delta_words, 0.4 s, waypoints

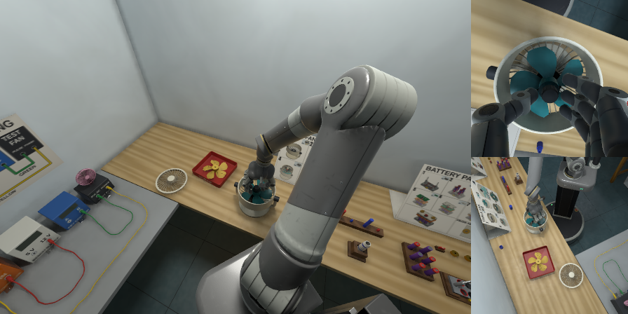R 105 734 514, -5 100 1, -98 -6 17, 38, tips 0 -31 176, 30 29 178, 0 30 178, -30 30 178. Base. Head -27 46. Camera 890, 0 72 70, 100 0 0

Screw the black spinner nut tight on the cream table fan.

R away 2 ccw 50 open 1t500500500i500500500m500500500r500500500 B500500500
